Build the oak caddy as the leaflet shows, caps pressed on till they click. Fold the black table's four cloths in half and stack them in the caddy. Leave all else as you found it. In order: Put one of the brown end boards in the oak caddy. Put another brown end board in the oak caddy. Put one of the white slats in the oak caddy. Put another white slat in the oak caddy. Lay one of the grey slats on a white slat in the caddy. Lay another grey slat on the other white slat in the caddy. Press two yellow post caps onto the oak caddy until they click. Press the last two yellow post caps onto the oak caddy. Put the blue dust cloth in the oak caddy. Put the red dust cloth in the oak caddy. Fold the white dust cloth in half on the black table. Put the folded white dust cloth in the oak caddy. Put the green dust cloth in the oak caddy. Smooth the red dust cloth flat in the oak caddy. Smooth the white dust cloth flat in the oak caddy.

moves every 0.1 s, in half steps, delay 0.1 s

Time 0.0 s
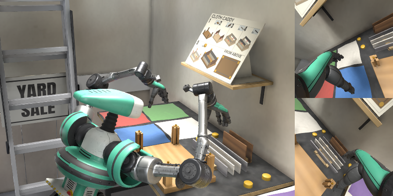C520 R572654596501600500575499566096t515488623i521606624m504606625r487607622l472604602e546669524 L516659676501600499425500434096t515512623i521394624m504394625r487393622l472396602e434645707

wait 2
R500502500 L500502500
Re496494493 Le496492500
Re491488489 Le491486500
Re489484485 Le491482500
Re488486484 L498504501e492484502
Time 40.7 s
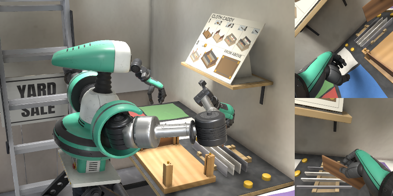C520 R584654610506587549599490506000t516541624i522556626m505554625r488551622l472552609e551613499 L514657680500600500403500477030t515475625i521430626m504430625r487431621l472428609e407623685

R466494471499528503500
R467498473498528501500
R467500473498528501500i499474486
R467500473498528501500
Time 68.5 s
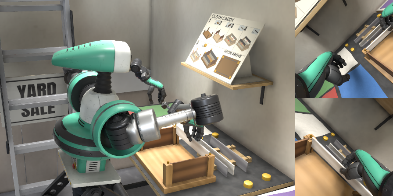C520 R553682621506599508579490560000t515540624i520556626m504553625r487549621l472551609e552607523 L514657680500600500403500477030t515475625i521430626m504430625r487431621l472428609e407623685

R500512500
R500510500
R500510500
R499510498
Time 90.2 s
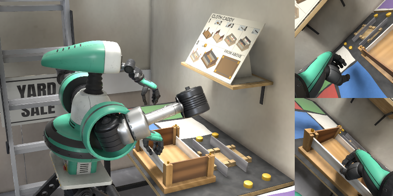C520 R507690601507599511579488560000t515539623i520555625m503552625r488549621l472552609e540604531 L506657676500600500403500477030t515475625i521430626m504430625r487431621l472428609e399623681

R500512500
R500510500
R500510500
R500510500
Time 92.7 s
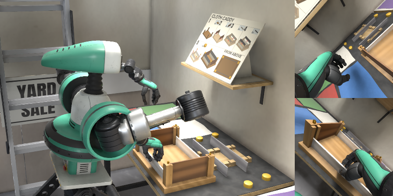C520 R507697601507599511579488560004t515537623i520558625m503554624r487551621l472554609e541608534 L506657676500600500403500477030t515475625i521430626m504430625r487431621l472428609e399623681

Rt500493501i500507501m500508501r500511500l500507500
Rt500496501i501504501l500507500
Ri501500500m501503501r500506500l500507500
Rm501501500
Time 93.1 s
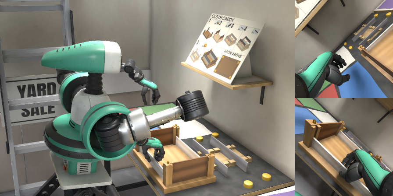C520 R507697601507599511579488560017t515531624i520564626m503562625r487562621l472562609e541608534 L506657676500600500403500477030t515475625i521430626m504430625r487431621l472428609e399623681

hold
R500498500
R500488500
R500474500
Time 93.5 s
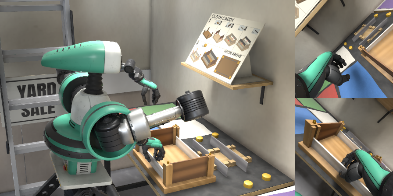C520 R507697601507599511579488560016t515531624i521563625m504563625r487563621l472566609e541608534 L506657676500600500403500477030t515475625i521430626m504430625r487431621l472428609e399623681

R503458501
R511448503
R532454512
R554468518498500501500
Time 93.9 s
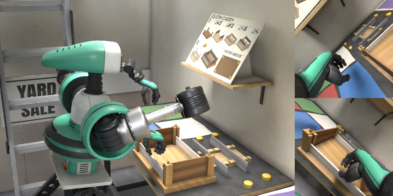C520 R509688601507599511579488560016t515531624i521563625m504563625r487563621l472566609e540603530 L506657676500600500403500477030t515475625i521430626m504430625r487431621l472428609e399623681

R566484523
R571494524
R571500524
R570500523500502500500
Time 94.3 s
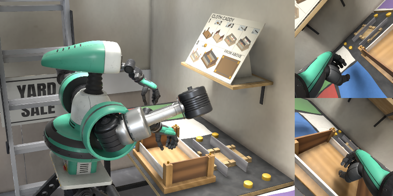C520 R524685607506599510579489560016t515531624i521563625m504563625r487563621l472566609e541601523 L506657676500600500403500477030t515475625i521430626m504430625r487431621l472428609e399623681

R570498523498502501500
R571498524
R571500524
R570500523500500500500
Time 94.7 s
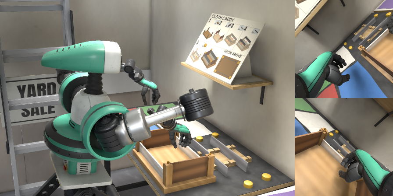C520 R539685612506599509580490559016t515531624i521563625m504563625r487563621l472566609e542602520 L506657676500600500403500477030t515475625i521430626m504430625r487431621l472428609e399623681

R570498523
R571500524500500500500e499502514
R569500525e500506516
R569498525500502500500e502510515
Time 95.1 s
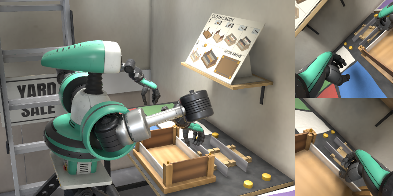C520 R555685618505600508580491560016t515531624i521563625m504563625r487563621l472566609e542603521 L506657676500600500403500477030t515475625i521430626m504430625r487431621l472428609e399623681

R570500523498502501500
R570498523
R565516521
R555530520
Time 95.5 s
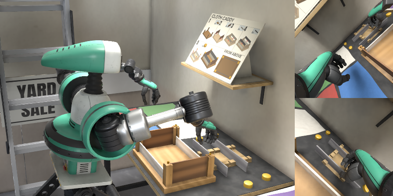C520 R570686623505600507580492559016t515531624i521563625m504563625r487563621l472566609e542606525 L506657676500600500403500477030t515475625i521430626m504430625r487431621l472428609e399623681

R534542511500500500500
R512544505
R502534499
R499522498
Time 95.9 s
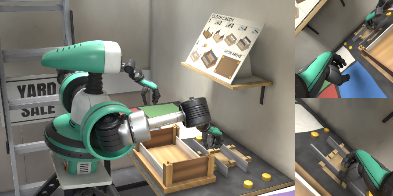C520 R576695626504600507580492559016t515531624i521563625m504563625r487563621l472566609e543613530 L506657676500600500403500477030t515475625i521430626m504430625r487431621l472428609e399623681

R499512498
hold
hold
R500498500
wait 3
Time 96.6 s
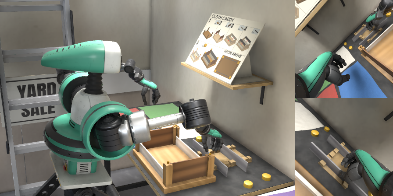C520 R576697626504600508580492559016t515531624i521563625m504563625r487563621l472566609e543614530 L506657676500600500403500477030t515475625i521430626m504430625r487431621l472428609e399623681

R500498500
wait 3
R500500500
R500504500
R500508500
R500510500
R500510500
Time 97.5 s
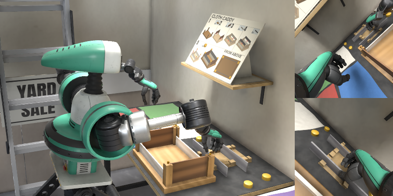C520 R576697626504600508580492559016t515531624i521563625m504563625r487563621l472566609e543615530 L506657676500600500403500477030t515475625i521430626m504430625r487431621l472428609e399623681

R500510500
R499510498
R499512498
R500512500
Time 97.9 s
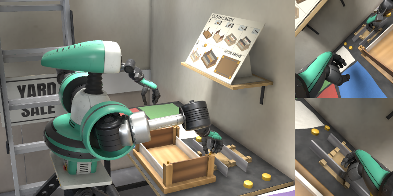C520 R576700626504600507580492559016t515531624i521563625m504563625r487563621l472566609e543616531 L506657676500600500403500477030t515475625i521430626m504430625r487431621l472428609e399623681

R500510500
R500510500500502500500
R500508500
R500504500
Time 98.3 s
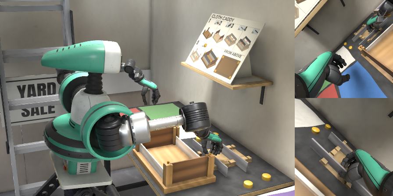C520 R576702626504600507581492559016t515531624i521563625m504563625r487563621l472566609e543618531 L506657676500600500403500477030t515475625i521430626m504430625r487431621l472428609e399623681

hold
hold
Rt500502500i500497500m500497500r500497500l500496500
Rt500504500i500496500m500495500r500496500l500495500
Ri500496500r500496500l500495500
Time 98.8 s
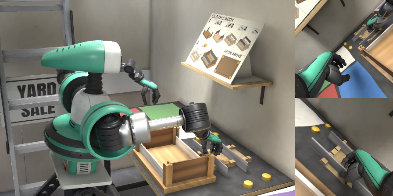C520 R576703626504600507581492558016t515531624i521562625m504562625r487563621l472565609e543618532 L506657676500600500403500477030t515475625i521430626m504430625r487431621l472428609e399623681

Rt500504500i500495500m500495500r500496500l500495500
Ri500495500m500495500r500496500l500495500
Rt499503500i500495500m500495500r500496500l500495500
Rt499499500i500499500m500495500r500495500l500495500
